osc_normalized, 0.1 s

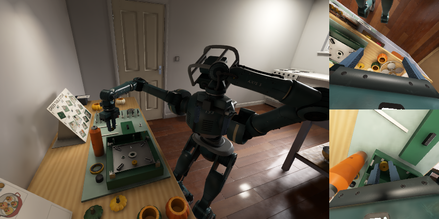R 492 -357 134, 1 0 -100, -94 -34 -1, 25. L 309 171 327, 0 0 -100, 0 100 0, 110. Base. Camera 777 419 618, -62 -67 -42, -74 67 2

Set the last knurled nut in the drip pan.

[-0.017, 0.133, 0.017, -0.003, 0.006, 0.066, 1.00, 0.000, 0.000, 0.000, 0.000, 0.000, 0.000, -1.00, 0.000, 0.000, 0.000]
